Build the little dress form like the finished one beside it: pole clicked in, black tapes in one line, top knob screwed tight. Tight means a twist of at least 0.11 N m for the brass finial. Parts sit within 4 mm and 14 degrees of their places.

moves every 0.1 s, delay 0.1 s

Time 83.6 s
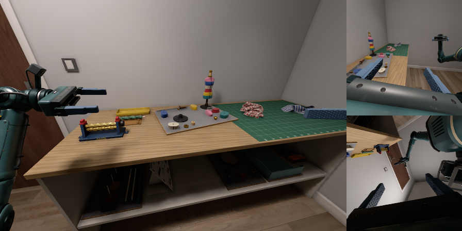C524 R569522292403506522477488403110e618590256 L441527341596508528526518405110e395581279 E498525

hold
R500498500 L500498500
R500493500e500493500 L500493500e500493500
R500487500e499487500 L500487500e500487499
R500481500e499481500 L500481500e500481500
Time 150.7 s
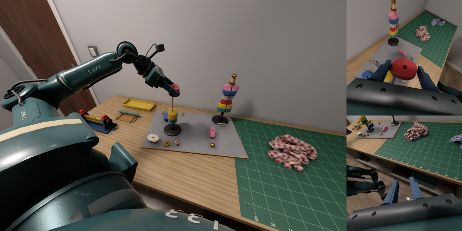C537 R656581201477565573595499530029e599528138 L498549364575566508511500401070e401541319 E542537

L472483506500512500500
L485490504500506500500
hold
L500500500
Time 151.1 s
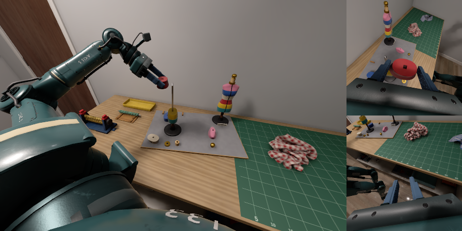C537 R656581201477565573595499530029e599528138 L490544366575566500500500400070e401541319 E542537

hold
L500500502
L505500508
L510501515499499500500
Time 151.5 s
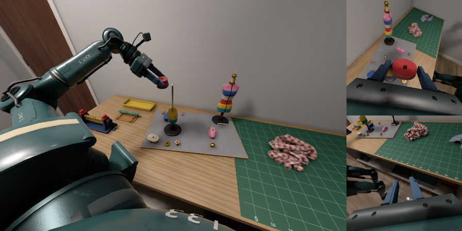C537 R656581201477565573595499530029e600528138 L491544367575566500500500400070e402541320 E542537

L514502521499498500500
L515503524500497500500
L514503523
L511502519500498500500
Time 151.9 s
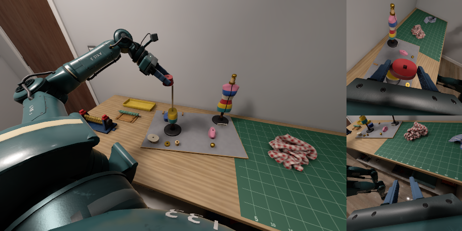C537 R656581201477565573595499530029e599528138 L496545376575566502503499400070e406538325 E542537

L508502514500498500500
L506503510500498499500
L504502507500498499500
L502502504500499500500
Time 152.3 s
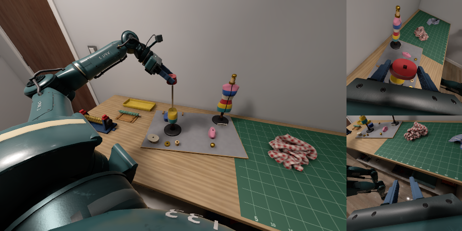C537 R656581201477565573595499530029e599528138 L500546381576565503505499400070e410537329 E542537

L501503502
L501506500
L500508500
L500509500
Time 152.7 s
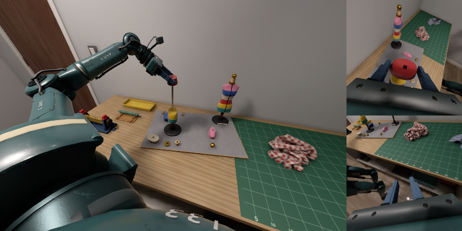C537 R656581201477565573595499530029e599528138 L500548382576565504505499400070e411537329 E542537

L500509500
L500509500
L499509500
L499509500
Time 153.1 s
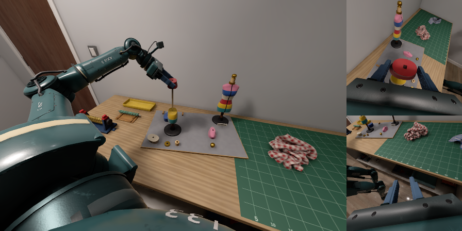C537 R656581201477565573595499530029e599528138 L500553382576565504506499400070e410538328 E542537

L500506500
hold
hold
L500513500
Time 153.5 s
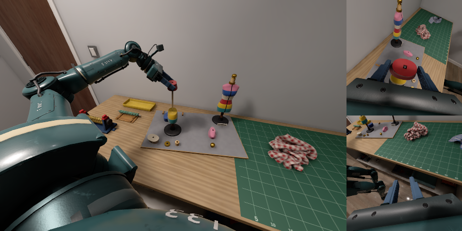C537 R656581201477565573595499530029e599528138 L500554382576565504506499400070e409538328 E542537

L500528500
L500540501
L500545501
L499547500
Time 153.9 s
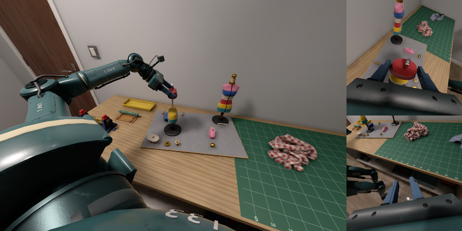C537 R656581201477565573595499530029e599528138 L500570382576565503506499400070e408540326 E542537

L499544500
L499535500
L500526500
L500517500
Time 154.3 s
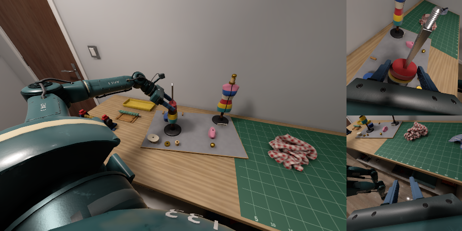C537 R656581201477565573595499530029e599528138 L500585382576565504506499400070e408541326 E542537

L500511501
L500506500
hold
hold
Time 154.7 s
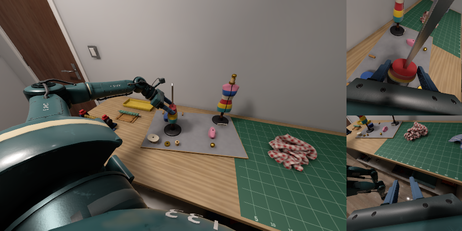C537 R656581201477565573595499530029e599528138 L500588382576565504506499400070e408541327 E542537

L500499500500500500513
hold
hold
L500500500
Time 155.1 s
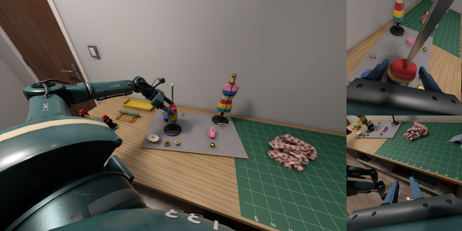C537 R656581201477565573595499530029e599528138 L500588382576565504506499400083e408541327 E542537

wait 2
L490491500
L478483499500500500487
L467483495500501502500
L463492490500504503500
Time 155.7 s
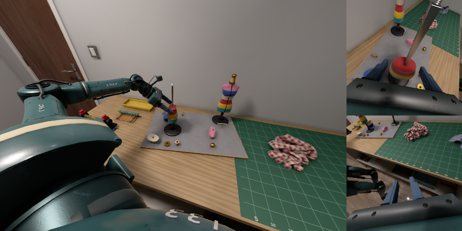C537 R656581201477565573595499530029e599528138 L494584382575565504506499400077e403541322 E542537

L466512484501507505500
L471531479501509508500
Re500500500 L474540476501510509500e492503489
L475541476501510509500e493503489
